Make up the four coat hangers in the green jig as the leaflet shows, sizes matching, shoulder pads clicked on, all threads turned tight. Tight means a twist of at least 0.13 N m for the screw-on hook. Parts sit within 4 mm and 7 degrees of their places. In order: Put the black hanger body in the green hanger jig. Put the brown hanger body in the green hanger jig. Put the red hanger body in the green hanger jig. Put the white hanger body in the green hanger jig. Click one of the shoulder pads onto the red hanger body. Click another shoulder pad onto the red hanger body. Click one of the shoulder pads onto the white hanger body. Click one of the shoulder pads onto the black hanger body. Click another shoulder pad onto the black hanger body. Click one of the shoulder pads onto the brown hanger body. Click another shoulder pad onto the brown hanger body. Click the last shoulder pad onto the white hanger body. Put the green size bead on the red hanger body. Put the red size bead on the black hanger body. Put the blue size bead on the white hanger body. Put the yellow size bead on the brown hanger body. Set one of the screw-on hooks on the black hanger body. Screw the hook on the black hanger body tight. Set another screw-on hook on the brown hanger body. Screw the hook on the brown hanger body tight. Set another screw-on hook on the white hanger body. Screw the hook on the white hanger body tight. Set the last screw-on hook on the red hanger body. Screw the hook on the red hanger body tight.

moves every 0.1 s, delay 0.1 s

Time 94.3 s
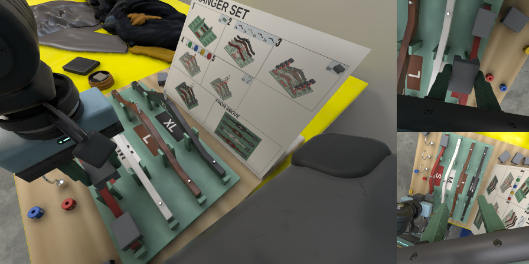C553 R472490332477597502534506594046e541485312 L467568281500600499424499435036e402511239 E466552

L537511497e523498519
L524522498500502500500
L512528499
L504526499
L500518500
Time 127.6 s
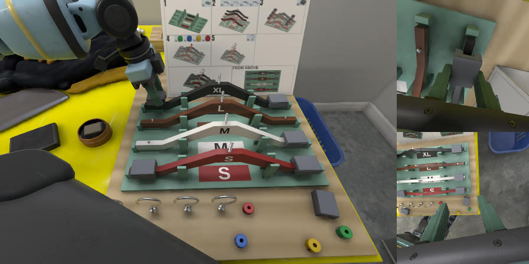C553 R573490305490597521598506517046e590486235 L473586346521598500498500600036e390535315 E526552

L500511500
L501511500
L501510500
L501512500
L500513500
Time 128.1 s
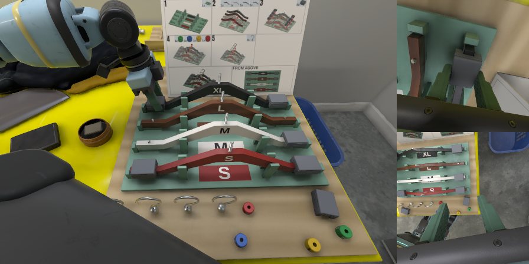C552 R573490305490597521598506517046e590486236 L472591347521598501499499600036e390537315 E526552

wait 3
L500507500
L500502500499500500512
L500501500
hold
hold
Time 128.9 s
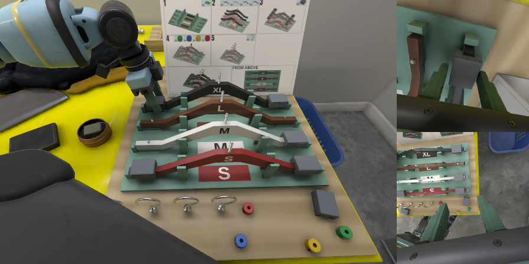C553 R573490305490597520598506517046e590485235 L472591346521598500499500600048e390537314 E526552

L500497500
L500492500
L500485501
L499476504500499500500e501488500
L498472509500499500513
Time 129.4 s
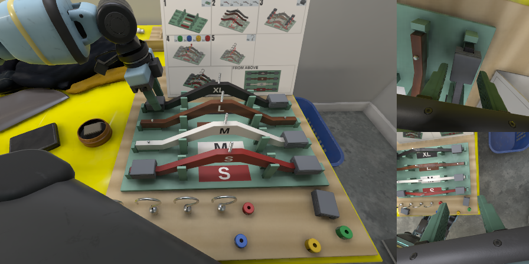C553 R573490305490597521598506517046e590485235 L472586346521598500499500600048e390534314 E526552

L495479522500498500500
L492492535500496499500
L490503544500495499500
L488508549500494499500
L488510551501494499500
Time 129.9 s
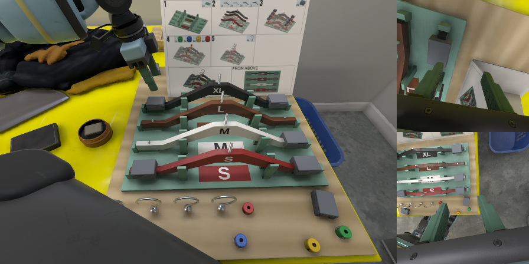C553 R573490305490597521598506517046e590486235 L469580360522598501493500600061e393533316 E526552

L488510551501494498500
L488511551501494498500e523501511
L488511551501494499500
L490509546501495499500
L491508540501495499500
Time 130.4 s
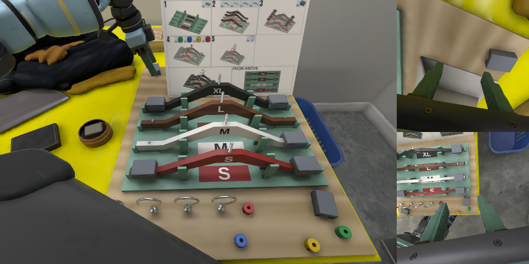C553 R573490305490597521598506517046e591486235 L463586388524597504483500598061e405535322 E526552

L493506532501496499500
L495505522
L498503513501499500500
hold
L500500501
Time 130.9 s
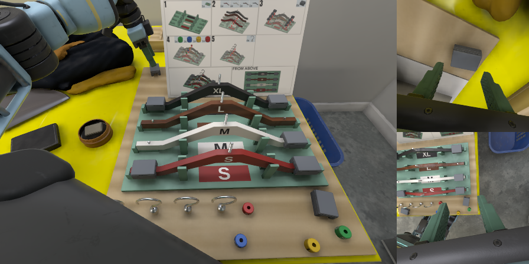C553 R573490305490597521598506517046e591486235 L459589403525597506477500597061e420537326 E526552

hold
hold
L500503500
L500508500
L499514500
